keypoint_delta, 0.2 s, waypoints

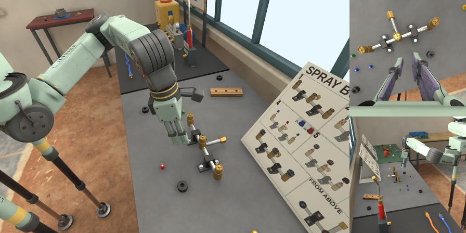R -14 390 345, 18 98 -2, -6 -1 -100, 22. Base. Camera 1313, -5 68 73, 100 8 0

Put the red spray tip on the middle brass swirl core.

R442523483527493496525493496 B500500500
